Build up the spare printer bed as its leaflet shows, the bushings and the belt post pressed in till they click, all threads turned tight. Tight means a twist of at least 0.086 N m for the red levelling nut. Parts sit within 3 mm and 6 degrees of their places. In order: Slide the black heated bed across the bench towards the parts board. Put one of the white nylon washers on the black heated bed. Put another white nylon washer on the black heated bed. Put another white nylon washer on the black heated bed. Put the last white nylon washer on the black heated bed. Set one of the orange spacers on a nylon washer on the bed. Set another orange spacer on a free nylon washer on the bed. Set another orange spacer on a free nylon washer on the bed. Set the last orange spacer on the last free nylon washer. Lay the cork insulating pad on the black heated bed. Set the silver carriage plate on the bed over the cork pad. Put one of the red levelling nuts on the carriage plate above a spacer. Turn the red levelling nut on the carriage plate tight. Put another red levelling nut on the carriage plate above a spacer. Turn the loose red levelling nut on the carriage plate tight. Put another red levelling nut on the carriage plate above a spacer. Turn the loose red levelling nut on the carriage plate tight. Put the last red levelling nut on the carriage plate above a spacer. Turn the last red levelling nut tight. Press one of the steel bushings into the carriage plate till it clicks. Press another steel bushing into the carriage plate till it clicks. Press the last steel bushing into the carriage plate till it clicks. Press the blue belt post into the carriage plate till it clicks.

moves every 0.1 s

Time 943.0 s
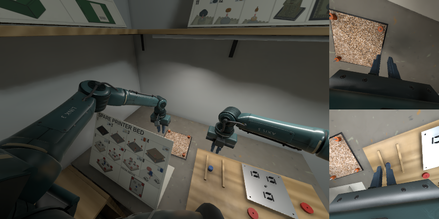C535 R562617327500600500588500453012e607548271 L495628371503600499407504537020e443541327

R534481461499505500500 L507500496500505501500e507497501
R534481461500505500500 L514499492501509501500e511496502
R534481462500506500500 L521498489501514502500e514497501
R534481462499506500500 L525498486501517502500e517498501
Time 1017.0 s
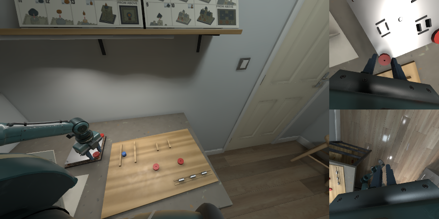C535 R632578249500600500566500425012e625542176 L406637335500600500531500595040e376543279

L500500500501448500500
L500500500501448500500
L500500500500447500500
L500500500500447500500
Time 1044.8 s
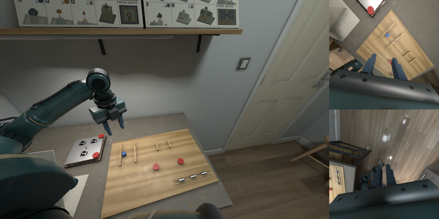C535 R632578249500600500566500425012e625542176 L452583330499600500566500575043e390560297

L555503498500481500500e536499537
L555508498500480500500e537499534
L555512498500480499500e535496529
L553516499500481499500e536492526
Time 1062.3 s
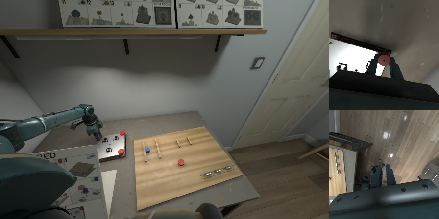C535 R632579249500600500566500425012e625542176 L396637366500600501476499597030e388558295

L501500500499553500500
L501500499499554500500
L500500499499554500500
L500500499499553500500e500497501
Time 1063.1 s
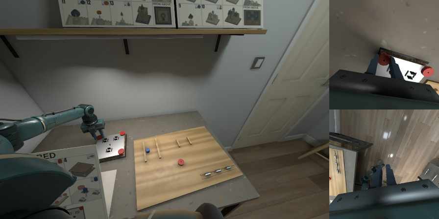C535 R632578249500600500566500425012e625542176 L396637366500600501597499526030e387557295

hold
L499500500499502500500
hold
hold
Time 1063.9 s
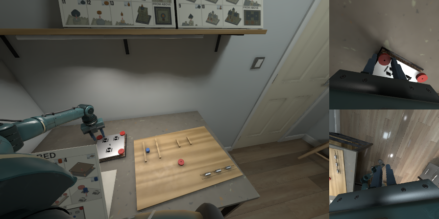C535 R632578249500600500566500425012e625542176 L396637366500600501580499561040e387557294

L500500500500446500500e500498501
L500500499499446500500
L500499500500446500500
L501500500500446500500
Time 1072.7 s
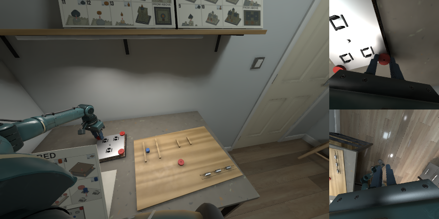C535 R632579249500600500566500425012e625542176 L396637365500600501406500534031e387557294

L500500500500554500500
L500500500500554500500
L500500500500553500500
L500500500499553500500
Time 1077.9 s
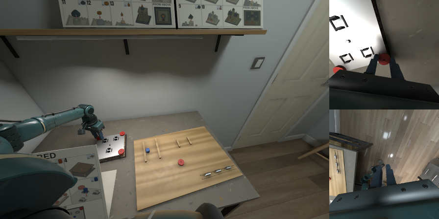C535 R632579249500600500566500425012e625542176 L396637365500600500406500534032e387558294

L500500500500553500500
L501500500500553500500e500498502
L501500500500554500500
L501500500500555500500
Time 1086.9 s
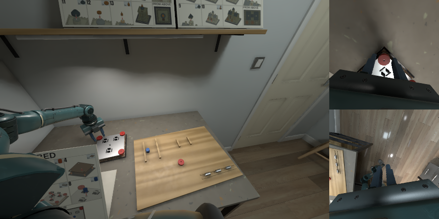C535 R632578249500600500566500425012e625542176 L396637365500600501567499575043e388550297

hold
hold
L505488498
L513478496499501500500
L529481492499502500500
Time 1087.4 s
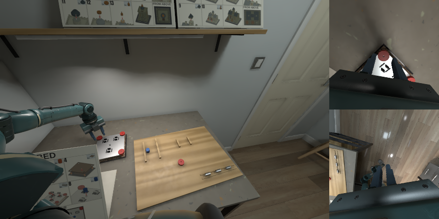C535 R632578249500600500566500425012e626542176 L398632364500600500567500574043e386548296

L543491487500503500500
L551497485500503500500
L552497485500503500500
L553498485499503500500
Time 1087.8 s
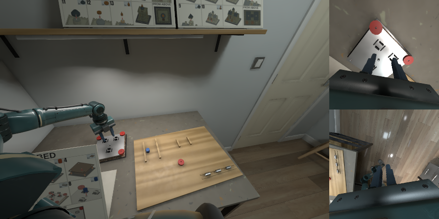C535 R632578249500600500566500425012e625542176 L418629359500600501570500571043e386548296

L553498484499504500500
L552498484500504500500e511502513
L552498485500503500500e514501516
L552499485500503500500
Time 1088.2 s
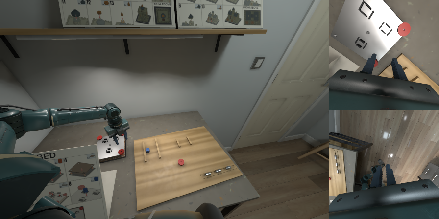C535 R632578249500600500566500425012e625542176 L441628352500600500574500568043e391549301

L552500484500504500500
L553500484500504499500
L552500485499503499500
L552500485499503500500
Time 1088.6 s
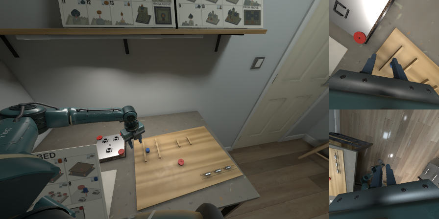C535 R632578249500600500566500425012e626542176 L460628346500600500577500564043e400552310

L552500485500504500500e534505522
L553501485500504500500
L552501485500503500500
L552502485500503499500
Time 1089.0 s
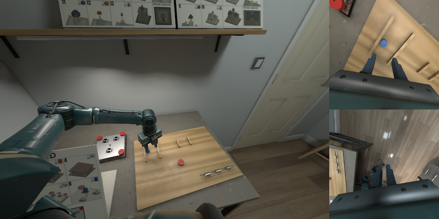C535 R632579249500600500566500425012e625542176 L485629339499600500580501560043e416555318

L552502485500503499500
L552504484500503500500
L551505484500504500500e547506510
L548506486
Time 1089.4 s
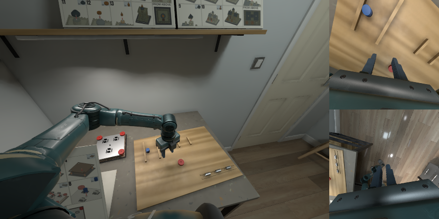C535 R632579249500600500566500425012e625542176 L507630333500600500583501556043e435559324

L544506488500503500500
L533505491
L521503494501502499500
L510501497
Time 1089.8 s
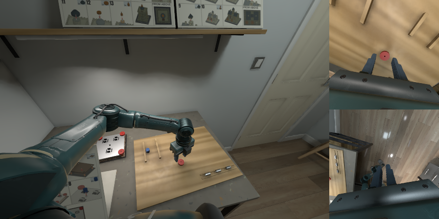C535 R632578249500600500566500425012e625542176 L522632329499600500585501553043e448561324

L503500499
hold
hold
L500500500
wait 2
L501512499
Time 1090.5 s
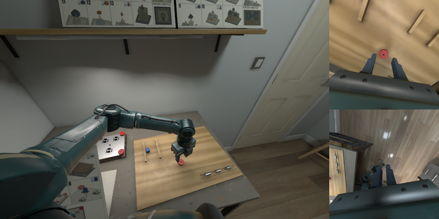C535 R632578249500600500566500425012e625542176 L523632329500600500585500553043e449561324

L501522498
L500524498
L500518500
L500510500
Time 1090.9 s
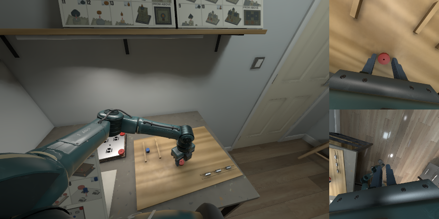C535 R632578249500600500566500425012e625542176 L523641328500600500585500553043e451566323

L500504500
hold
hold
L500500500499500500481
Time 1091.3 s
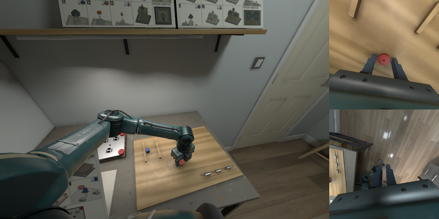C535 R632578249500600500566500425012e625542176 L523642328500600500585500553042e451566323

hold
hold
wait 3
L500499500500500500490
hold
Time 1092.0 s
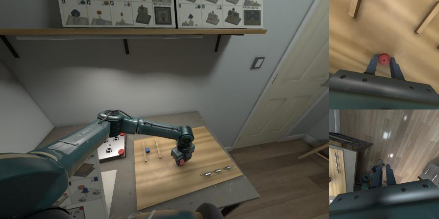C535 R632578249500600500566500425012e625542176 L523642328500600499585500553032e451566323

hold
hold
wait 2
L500486500
L496472501
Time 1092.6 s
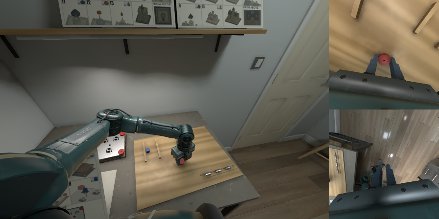C535 R632578249500600500566500425012e625542176 L523638328500600500585500553032e450566323

L481470503500501500500e478480506
L463478505500503500500
L451487505500504500500
L446494506500504501500
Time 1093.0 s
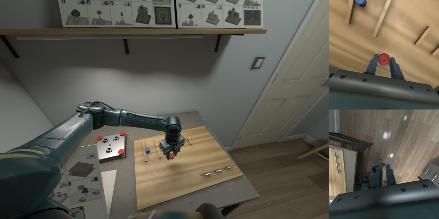C535 R632578249500600500566500425012e625542176 L507629330501600500587499549032e436559324

L445497506500505501500
L446497505499505500500
L445498505499504500500
L445499504500504500500
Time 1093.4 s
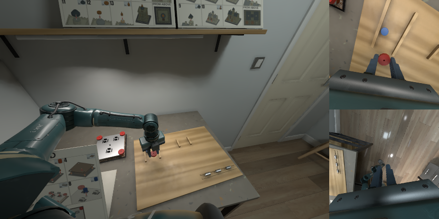C535 R632578249500600500566500425012e625542176 L483628332500600500590500543032e414555318

L444499503500505501500e456488476
L446499502500505501500e459486474
L446499502500504500500
L446500502500504500500
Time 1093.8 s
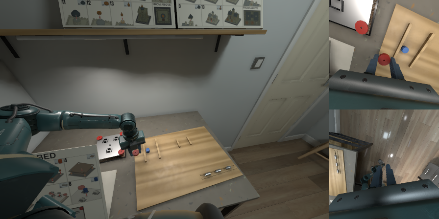C535 R632579249500600500566500425012e625542176 L463628333500600500593500538032e396550306

L445501501499504500500
L445501501499505500500
L444501500500504501500
L445502500500504501500
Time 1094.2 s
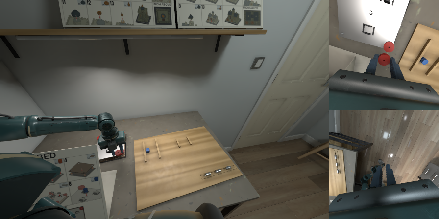C535 R632579249500600500566500425012e625542176 L436629333500600500595500531032e383546291

L444503499500504500500
L446504498500505500500
L448506498500505501500
L453507498500504500500
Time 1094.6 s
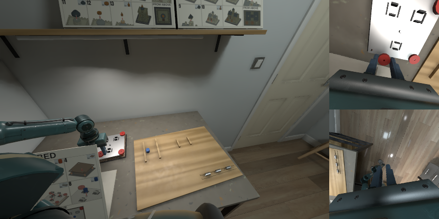C535 R632579249500600500566500425012e625542176 L414631332500600500597500524032e376542278

L466505499
L477504498500502500500
L489502499
hold
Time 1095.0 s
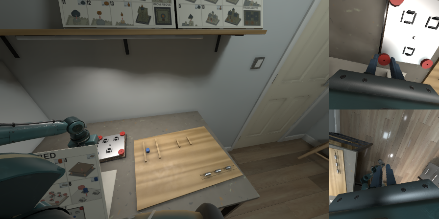C535 R632579249500600500566500425012e625542176 L405632332500600500598500522032e375541274

hold
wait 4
L501503499
L502507498
L501508499
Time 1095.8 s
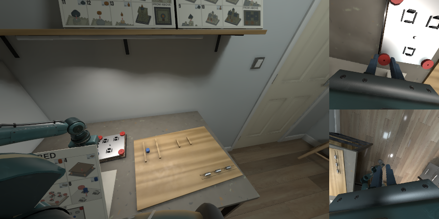C535 R632579249500600500566500425012e625542176 L406634331500600500598500522032e375541274

L500507500
L500506500
L500505500
hold
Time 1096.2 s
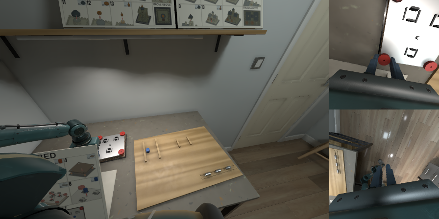C535 R632579249500600500566500425012e625542176 L406636331500600500598500522032e375541276

hold
hold
L500501500
hold
hold
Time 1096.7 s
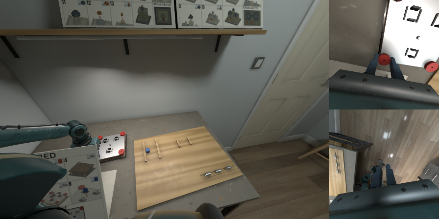C535 R632579249500600500566500425012e625542176 L406637331500600500598500522032e375541276

hold
L500501501
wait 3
L500501501500478501510
L500501501500457501508
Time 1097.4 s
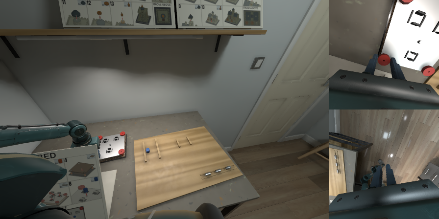C535 R632579249500600500566500425012e625542176 L406637332500600500591500542040e375542276

L500501500500448501500
L500500500500447500500
L500500500501448500500
L500500500500448501500
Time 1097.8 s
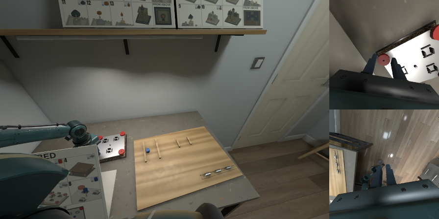C535 R632579249500600500566500425012e625542176 L406637331500600500537500593040e375541276

L500500500500447501500
L500499500500447500500
L500499499500447500500
L500500499500447500500
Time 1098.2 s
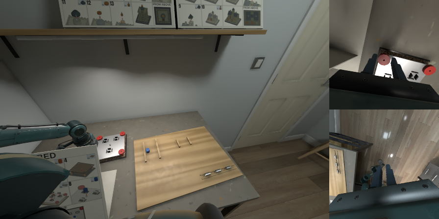C535 R632579249500600500566500425012e625542176 L406637331500600500461500592040e375541276

L500500500500448501500
L500500501500455501484
L500500500500491500500
L500500500500529500500
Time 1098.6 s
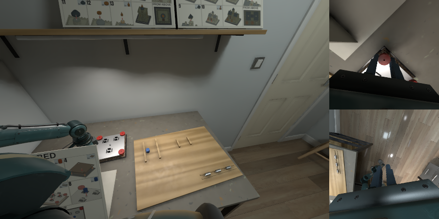C535 R632579249500600500566500425012e625542176 L406637331500600500431500573031e375541276

L500500500500550500500
L500500500500555499500
L500500500500554499491
L500500500500553500500e499502499
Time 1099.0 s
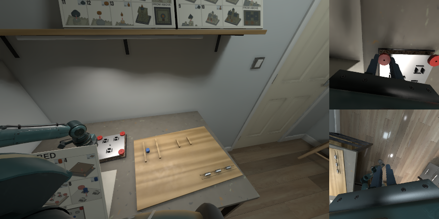C535 R632579249500600500566500425012e625542176 L406637331500600500503500600030e375541276

L500500501500554500500
L500500501499553499500
L500500501499554499500
L501500500499554500500
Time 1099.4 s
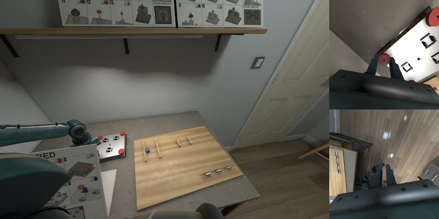C535 R632578249500600500566500425012e626542177 L406636331500600500573500568030e375541276

L501500500500554500500
L500500500500554499500
L500500500499554499500
L500500500499550500500
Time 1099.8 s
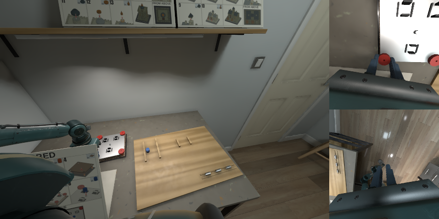C535 R632578249500600500566500425012e626542177 L406636331500600500600500497030e375541276

L501500500500532500500
hold
hold
L500500500500500500500
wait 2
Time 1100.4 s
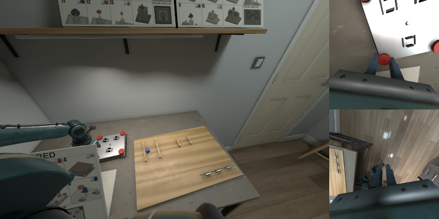C535 R632578249500600500566500425012e626542176 L406636331500600500598500478030e375541276

L500500500500478500510
L500500500500456500500
L500500500500448500500
L500500500500447500500
